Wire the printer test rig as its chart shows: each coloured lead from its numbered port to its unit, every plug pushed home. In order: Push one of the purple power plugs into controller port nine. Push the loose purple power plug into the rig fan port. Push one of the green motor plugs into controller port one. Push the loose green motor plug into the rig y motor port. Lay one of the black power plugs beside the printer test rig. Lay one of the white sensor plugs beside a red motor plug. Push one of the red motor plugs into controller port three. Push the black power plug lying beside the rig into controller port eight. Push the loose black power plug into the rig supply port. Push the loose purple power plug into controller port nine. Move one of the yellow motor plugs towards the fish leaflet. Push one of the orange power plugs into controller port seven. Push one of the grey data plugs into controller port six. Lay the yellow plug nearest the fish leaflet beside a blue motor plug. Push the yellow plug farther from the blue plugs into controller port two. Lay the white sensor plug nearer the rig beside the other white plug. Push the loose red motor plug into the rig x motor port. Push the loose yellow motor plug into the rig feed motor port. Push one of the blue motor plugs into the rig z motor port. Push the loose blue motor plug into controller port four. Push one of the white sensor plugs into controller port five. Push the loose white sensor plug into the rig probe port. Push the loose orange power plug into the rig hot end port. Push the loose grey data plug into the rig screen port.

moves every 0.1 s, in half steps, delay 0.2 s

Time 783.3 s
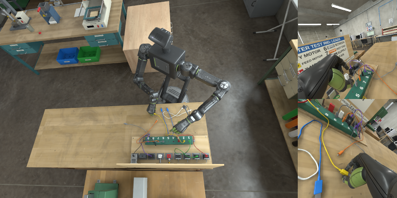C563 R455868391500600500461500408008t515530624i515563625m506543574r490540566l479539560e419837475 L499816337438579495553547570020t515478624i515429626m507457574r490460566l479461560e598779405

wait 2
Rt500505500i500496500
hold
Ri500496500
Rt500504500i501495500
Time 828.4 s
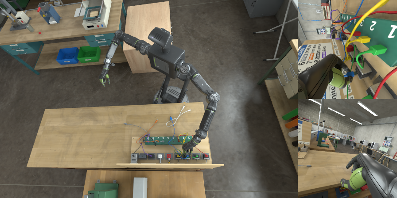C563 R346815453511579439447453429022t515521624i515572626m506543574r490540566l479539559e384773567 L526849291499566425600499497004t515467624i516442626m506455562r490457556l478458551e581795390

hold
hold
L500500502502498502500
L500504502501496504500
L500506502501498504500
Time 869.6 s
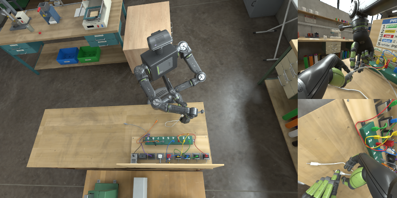C563 R523847375459567562496567426024t515527624i523566625m506566625r490540566l479539560e470790384 L523853383498562422410533529000t516464624i516443626m507455563r490457556l478458551e569824461

R498504508
hold
hold
hold
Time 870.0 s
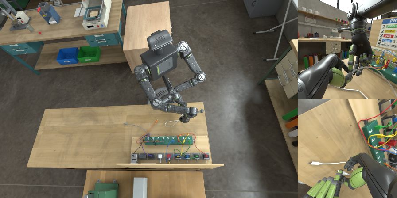C563 R523850377459567562496567426024t515527624i523566625m506566625r490540566l479539560e469792384 L523853383498562422410533529000t516464624i516443626m507455563r490457556l478458551e569824461

Rt500505500i500497500m500495500
R497498504
Rt500505500i500497500m500495500
Rt500504500i500497500m500495500
Rt500504500i500497500m500495500
Rt500504500i500496500m500495500
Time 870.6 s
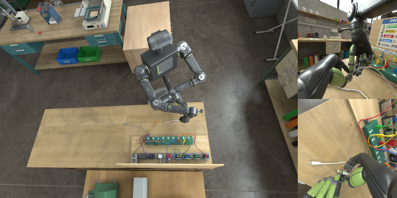C563 R523850377459567562496567426015t515532624i523563625m506562625r490540566l479539560e469792384 L523853383498562422410533529000t516464624i516443626m507455563r490457556l478458551e569824461

Rt499500500i500496500m500495500
Rt500499500i500496500m500495500
Ri500496500m500495500
Ri500496500
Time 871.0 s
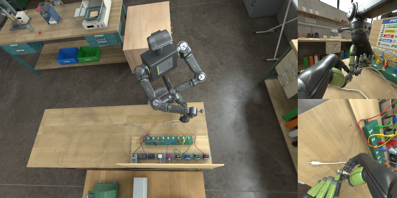C563 R523850377459567562496567426007t515534625i524558625m506555625r490540566l479539560e469792384 L523853383498562422410533529000t516464624i516443626m507455563r490457556l478458551e569824461

Rt500503499i500501500m500499499
Rt500508498i500499500m500499499r500500499l500500499
Ri500499499m500498499r500500498 Lt501486495
Rt500501500i500499500m500499500r500500499
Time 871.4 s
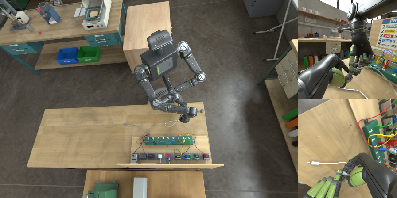C563 R523850377459567562496567426005t515533625i524556625m506552626r490540566l479539560e469792384 L523853383498562422410533529000t516464624i516443626m507455563r490457556l478458551e569824461

Rt500496501i500501500m500501500r500500501l500500501
Rt501494500i500503500m500503500
Rt501493500i500505500m500505500
Rt500497500i500505500m500510500
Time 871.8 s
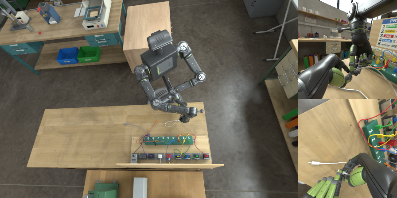C563 R523850377459567562496567426007t514533625i524557626m507553626r490540565l478539559e469792384 L523853383498562422410533529000t515463624i516443626m507455563r490457556l478458551e569824461

Rt500501500m500508500
Ri500501500
R500496502m500501500
R498494500
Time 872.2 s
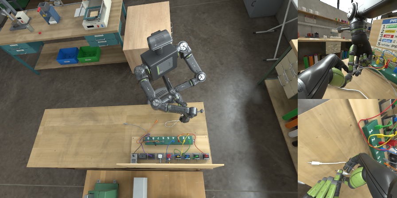C563 R523850377459567562496567426018t515529625i524562625m507562625r490540566l478539560e469792384 L523853383498562422410533529000t515463624i516443626m507455563r490457556l478458551e569824461

R496494499
hold
hold
hold
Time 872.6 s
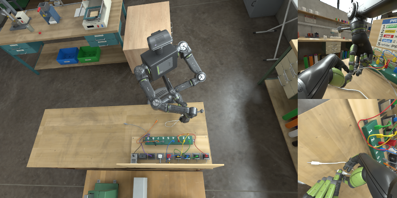C563 R523849376459567562496567426016t515531625i524562625m507563626r490540566l478539560e469791383 L523853383498562422410533529000t515463624i516443626m507455563r490457556l478458551e569824461

Rt500506500i500495500m500494500
hold
Ri500494500m500494500
Rt500505500i500494500m500494500
Rt500501500i500494500m500494500
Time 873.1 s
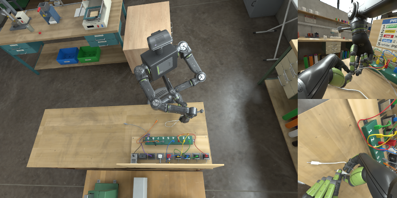C563 R523849376459567562496567426007t515536625i524558626m507558626r490540566l478539560e469791383 L523853383498562422410533529000t515463624i516443626m507455563r490457556l478458551e569824461

Rt500502499i499498499m500499499
Rt500509497i498494498m499496498r500500499l501500499
Rt501515496i498493497m499494497r500500497l501500497
Rt501515495i498491497
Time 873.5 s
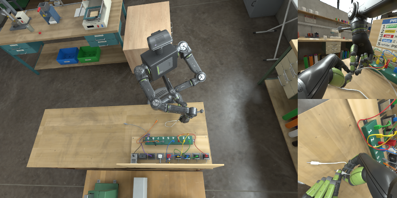C563 R523849376459567562496567426003t515536625i524556626m506553625r490540566l478539560e469791383 L523853383498562422410533529000t515463624i516443626m507455563r490457556l478458551e569824461

Rr500500497l501500497
Rr500500497l501501497
hold
Rr500500497l500500498
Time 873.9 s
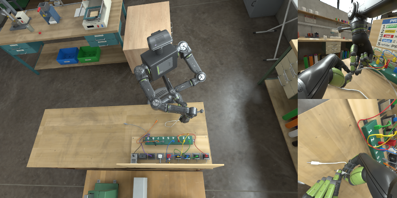C563 R523849376459567562496567426001t515538625i524555626m506553625r490540562l479539556e469791383 L523853383498562422410533529000t515463624i516443626m507455563r490457556l478458551e569824461

Rl500500498
Rr500501497l500500498
hold
hold
Rr499501498l500501499 Lt501493498i501507498
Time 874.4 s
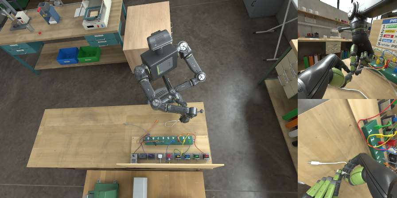C563 R523849376459567562496567426001t515538625i524555626m506553625r490541558l479540552e469791383 L523853383498562422410533529000t515463624i516443626m507455563r490457556l478458551e569824461

Lt500499500i500501500e498508508
Lt500502500i500498500
Lt500504500i499496500
Rr500502499l500501499 Lt500508500i499491499m500500502r500501502l500501501
Lt500508500i499493499m500503504r500504504l501502505
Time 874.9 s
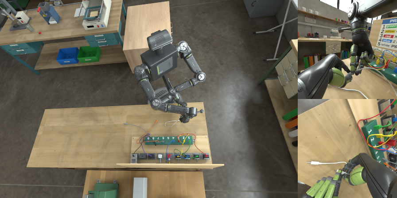C563 R523849376459567562496567426001t515538625i524555626m506553625r490542556l479541551e469791383 L523853383498562422410533529002t514466624i516442626m507455563r490457556l478458551e569825462

R500496502 Lm500500505r500501505l500501504
Rt502512497i499493498 Lt501500500m500500504r500501503l501502504
Rt501510497i499494498m500496498 Lm500498505r500499504l501501504
Li500501500m500500506l501501504
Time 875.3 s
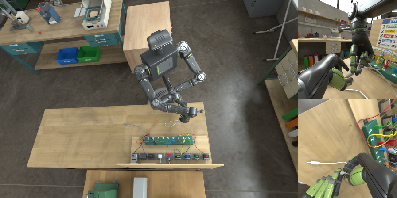C563 R523849376459567562496567426001t514538624i524555626m506553625r490543556l478542551e469791383 L523853383498562422410533529013t514473624i515434625m507457566r490460560l478460554e569825462

Rr500500501l500500501 Lr500499503
Lm499501503r500500502
Ll500500501
Rt502512496m499495497 L500498502t500507500i500494500r500501501e499506504
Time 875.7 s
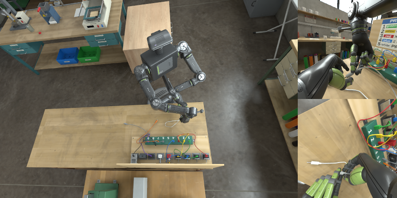C563 R523849376459567562496567426001t514537625i524554626m507553626r490543556l478542551e469791383 L523853383498562422410533529011t515472624i515434625m507456573r490459564l479461559e569825462

Rt502513496i498494497r500500499 Lr500501501e498512508
L502498502
Ri498493498m500494498l501500499
Le499504506
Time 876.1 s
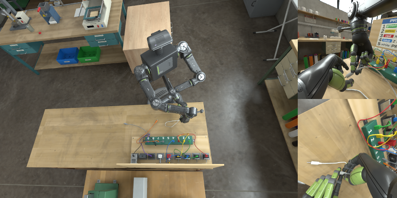C563 R523849376459567562496567426001t514538625i524555626m506553625r490543556l478542551e469791383 L523853383498562422410533529020t515478624i515429625m506457574r490460566l479461559e568826463

hold
L499496506e498510508
L500490512
L501482523
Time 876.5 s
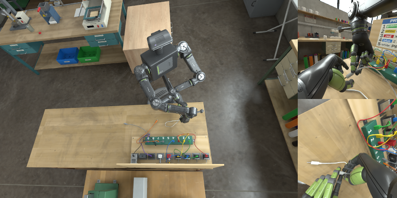C563 R523849376459567562496567426001t514537625i524554626m507553626r490543556l478542551e469791383 L523853383498563422410533529021t515478624i515428625m506457574r490460566l479461560e568827465

L503470535
R494488499496498501500 L519462547502504498500e530506535
R488470491489496504500 L544456556505510495500
R478448479482494507500e492448488 L568458557506512493500
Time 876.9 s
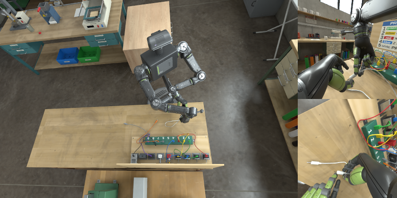C563 R523849376459567562496567426001t514537625i524554626m507553626r490543556l478542551e469791383 L524848388497563422410533530021t515479624i515428625m506457574r490460566l479461560e570828466

R465432464478494510500e487418485 L582462550506514493500
R450432447473492513500e476412489 L587468545506514493500
R438448436473492513500e468434489 L590470541506514493500
R433460431473492513500e463456490 L590470541506514493500
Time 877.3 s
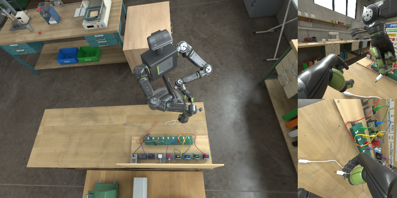C563 R517838369452572550496555417001t514537625i524554626m507553626r490543556l478542551e466781381 L539840399493566426415535539021t515479624i515428625m506457574r490460566l479461560e585822479

R431468428471492512500 L588470541506514493500
R434468425471494512500 L588470541506512493500
R441470422471494512500 L589470543504512491500
R452480416470494514500 L589470543504514491500e519424616
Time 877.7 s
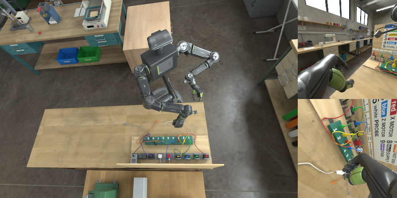C563 R501829351442576529497534406001t514537625i524554626m507553626r490543556l478542551e455769378 L561834409489570430422538550021t515479624i515428625m506457574r490460566l479461560e604804506

R464496407470494514500t502514495i498492497m499494497 L590470541504514493500e507422612
R475518405470496514500t502516495m499493497 L590470541504514493500
R479540412471496512500t502517494i498491496m499492496 L590470541504514491500
R485554436471496512500 L588470541504514491500
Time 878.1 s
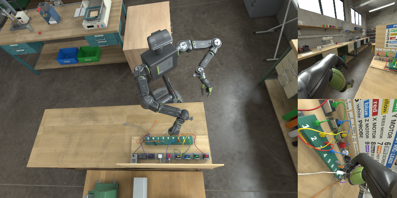C563 R493827333435575513498515401001t514538625i524554626m506553626r490543556l478542551e454767378 L578829417487573433429541558021t515479624i515428625m506457574r490460566l479461560e606792525

R490564467471498512500 L588470541504514491500
R497560493478498510500i498492497 L582470539504514493500
R500542502487498505500 L574474536502512492500
R498526502t502513496i498494498m500495497 L565476532502510492500
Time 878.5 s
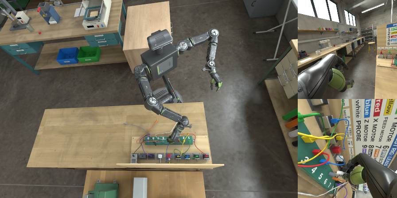C563 R490839321428569498499495400000t514538625i524553625m506552626r490543556l478542551e460776379 L598823426485576437439543566021t515479624i515428625m506457574r490460566l479461560e601782545

R498516502 L550480525501508494500
L533484517501506496500
L526490514501506496500
L524490513
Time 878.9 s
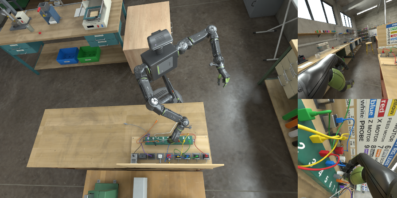C563 R490844321427568495499491400001t514538625i524554626m506553625r490543556l478542551e462781380 L612819432484577439446545571021t515479624i515428625m506457574r490460566l479461560e597778553

L526490514501504496500
L526490514501504496500
L527488516501506496500
L529486516501506496500
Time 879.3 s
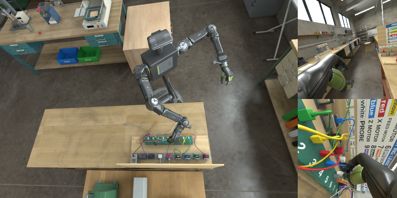C563 R490844321427568495499491400001t514538625i524554626m506553625r490543556l478542551e462781380 L618817435484578439449546573021t515479624i515428625m506457574r490460566l479461560e596777555

L531486517501506496500
L520488510
L505494505
hold
